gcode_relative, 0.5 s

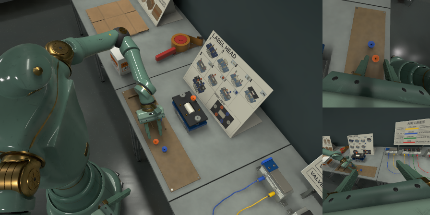R 416 -321 1262, 64 65 -41, 73 -68 5, 110. L 425 102 918, 19 -52 -83, -94 -33 -1, 42. Base. Camera 473 -530 2000, -2 58 -81, 100 3 0

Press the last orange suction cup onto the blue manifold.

T2 G91 G1 X2.9 Y-5.9 Z-23.2
